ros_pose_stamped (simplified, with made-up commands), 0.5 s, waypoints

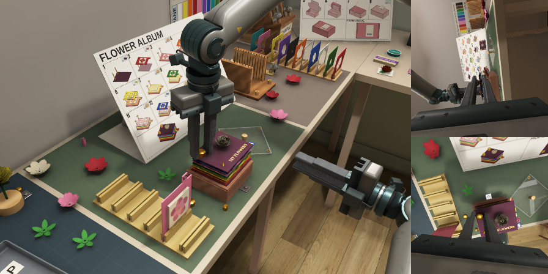R 624 -23 104, 0 0 -100, -38 -93 0, 26. L 430 -147 79, 100 -9 0, 0 0 -100, 16. Base. Camera 258 531 631, 44 -68 -59, -83 -56 2
right_pose: {position: {x: 0.6244, y: -0.0234, z: 0.1041}, orientation: {x: -0.981, y: 0.192, z: -0.001, w: 0.002}}
right_gripper: {position: 0.0256}
left_pose: {position: {x: 0.4304, y: -0.1475, z: 0.0789}, orientation: {x: -0.478, y: 0.522, z: -0.523, w: 0.475}}
left_gripper: {position: 0.0158}
base: {forward: 0.0000, left: 0.0000, turn_left: 0.000}

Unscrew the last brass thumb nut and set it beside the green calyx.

right_pose: {position: {x: 0.6247, y: -0.0234, z: 0.1044}, orientation: {x: -0.718, y: 0.696, z: 0.000, w: 0.002}}
left_pose: {position: {x: 0.4304, y: -0.1473, z: 0.0791}, orientation: {x: -0.478, y: 0.522, z: -0.523, w: 0.475}}
base: {forward: -0.0001, left: 0.0001, turn_left: 0.000}
